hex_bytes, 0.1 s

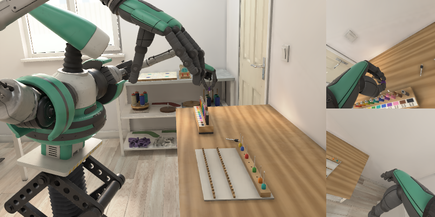R -2 88 507, 0 100 0, 97 0 -23, 96, tips 15 -12 123, 21 106 124, 4 106 125, -13 107 122, -28 104 102. L 204 299 1357, 8 100 1, -98 8 -18, 3, tips 16 -37 124, 25 -55 126, 7 -56 125, -10 -43 56, -22 -42 51. Base. Camera 522, -1 28 96, 100 5 0

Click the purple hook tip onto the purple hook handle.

8008008008008008000008008008008008008008008008008008008008008008006F87F083B7FD7F8797FFF800800800800800800800800800800800800800800800800800800
